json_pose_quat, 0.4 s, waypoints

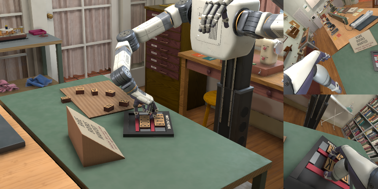R 481 -23 34, 0 0 -100, -81 59 0, 49, tips 15 14 125, 24 78 125, 6 78 126, -10 40 61, -22 40 55. L 478 347 500, 0 0 -100, -100 0 0, 96, tips 15 12 123, 21 -106 124, 4 -106 125, -13 -107 122, -28 -104 102. Base. Camera 1408 1172 744, -56 -74 -37, -80 60 1
{"right": {"position": [0.481, -0.023, 0.034], "rotation": [0.000, -0.455, 0.891, 0.000], "gripper": 0.049, "thumb": [0.015, 0.014, 0.125], "index": [0.024, 0.078, 0.125], "middle": [0.006, 0.078, 0.126], "ring": [-0.010, 0.040, 0.061], "little": [-0.022, 0.040, 0.055]}, "left": {"position": [0.478, 0.347, 0.500], "rotation": [0.000, 0.707, -0.707, 0.000], "gripper": 0.096, "thumb": [0.015, 0.012, 0.123], "index": [0.021, -0.106, 0.124], "middle": [0.004, -0.106, 0.125], "ring": [-0.013, -0.107, 0.122], "little": [-0.028, -0.104, 0.102]}, "base": [0.000, 0.000, 0.000]}

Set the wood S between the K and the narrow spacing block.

{"right": {"position": [0.481, -0.023, 0.037], "gripper": 0.048, "thumb": [0.015, 0.015, 0.125], "ring": [-0.010, 0.040, 0.066], "little": [-0.022, 0.040, 0.059]}, "left": {"position": [0.478, 0.346, 0.499]}}
